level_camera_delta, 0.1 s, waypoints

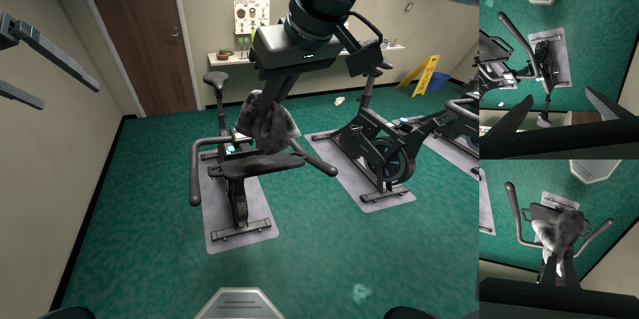R 61 203 343, -16 91 39, -92 1 -40, 10. L -394 186 374, 12 88 45, -96 22 -18, 128. Base. Head 0 47. Camera 1511, 0 73 68, 100 0 0

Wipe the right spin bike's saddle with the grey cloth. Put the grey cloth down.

R502500500500500500496 L501500500 B504477513
